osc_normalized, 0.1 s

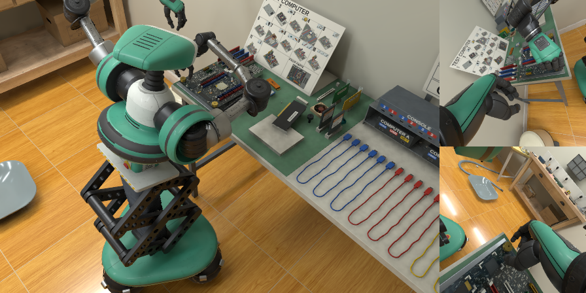R 363 197 900, 1 -1 -100, -44 90 -2, 19, tips 15 23 124, 15 71 125, 6 43 73, -10 40 66, -21 40 59. L 456 364 1025, 1 0 -100, -49 87 0, 13, tips 15 -33 125, 24 -61 126, 7 -61 126, -10 -41 66, -21 -39 59. Base. Camera -416 -951 1964, 44 51 -74, 76 -65 -1

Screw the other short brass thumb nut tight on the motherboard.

[-0.005, -0.003, -0.006, 0.004, 0.007, 0.302, 0.60, 0.000, 0.000, 0.000, 0.000, 0.000, 0.000, 0.000, 0.000, 0.000, 0.000, 0.000, 0.000, 0.000, 0.000, 0.000, 0.000, 0.000, 0.000, 0.000, 0.000, 0.000, 0.71, 0.000, 0.000, 0.000, 0.000, 0.000, 0.000, 0.000, 0.000, 0.000, 0.000, 0.000, 0.000, 0.000, 0.000, 0.000, 0.000, 0.000, 0.000]
